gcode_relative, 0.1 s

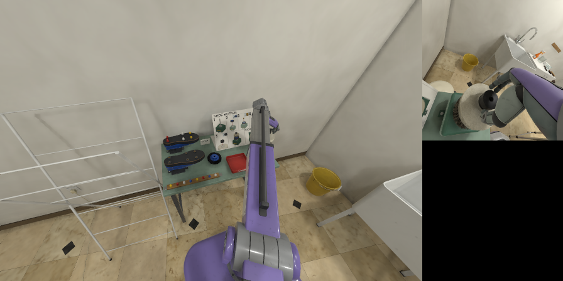R 607 -478 241, 2 0 -100, -51 -86 -1, 51, tips 15 15 122, 24 80 123, 6 81 123, -8 31 78, -18 32 70. Base. Camera 34 143 881, 67 -23 -70, -33 -95 0

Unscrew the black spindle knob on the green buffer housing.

G91 G1 X0.0 Y0.0 Z0.0 A0.0 B-0.1 C-11.9 S50.4
